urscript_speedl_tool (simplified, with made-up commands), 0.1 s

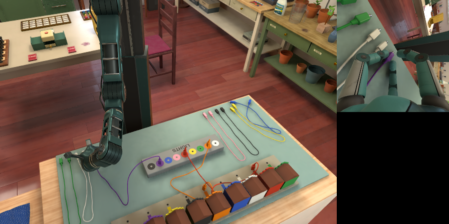R -323 828 619, -35 56 75, 67 -42 62, 23, tips 0 -20 152, 17 10 152, -18 10 153. Base. Camera 1708, 0 70 72, 100 0 0

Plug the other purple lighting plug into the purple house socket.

speedl(in_tool([0.000, 0.000, 0.000, 0.00, 0.00, 0.00]), a=5)
rq_move(214)
set_thumb([0.000, 0.000, 0.000])
set_index([0.000, 0.000, 0.000])
set_middle([0.000, 0.000, 0.000])
set_base([0.000, 0.000, 0.00])
